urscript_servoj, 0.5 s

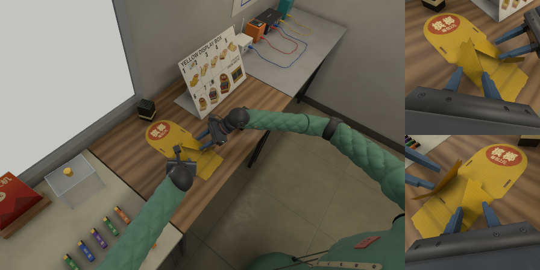R joints 57 33 -61 107 -112 59 -5, 789 49 27, 29 67 -68, 92 -38 2, 44. L joints 89 60 -101 123 -127 42 41, 750 174 48, 58 -43 -69, -62 -79 -2, 44. Torso joints 564. Base. Camera 354 434 899, 43 -39 -81, -60 -80 6
servoj([0.9933, 0.5767, -1.0628, 1.8720, -1.9555, 1.0295, -0.0833]) # right
rq_move(152) # right
servoj([1.5601, 1.0390, -1.7621, 2.1524, -2.2207, 0.7304, 0.7227]) # left
rq_move(153) # left
set_torso([0.564])
set_base([0.000, 0.000, 0.0000])

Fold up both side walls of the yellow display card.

servoj([1.0028, 0.6221, -1.0355, 1.9264, -2.0535, 1.0737, 0.0909]) # right
servoj([1.6017, 1.0761, -1.8026, 2.1457, -2.1081, 0.6581, 0.5625]) # left
set_torso([0.565])
set_base([0.000, 0.000, -0.0004])
